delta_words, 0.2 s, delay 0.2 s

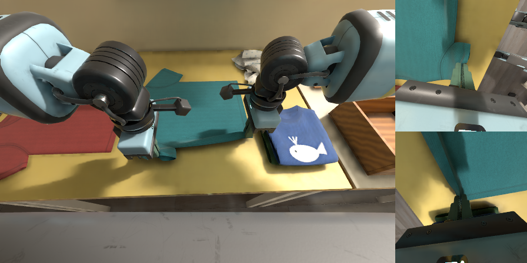R 148 368 228, 0 100 -5, -3 5 100, 5. L -108 338 154, 1 100 -4, 3 -4 -100, 4. Base. Head 0 58. Camera 397, 0 85 53, 100 0 0

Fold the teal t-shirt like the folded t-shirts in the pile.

R up 10 away 8 tipnear 2 open 1 L left 1 up 27 away 27 tipnear 3 open 1 B500500500 E500499
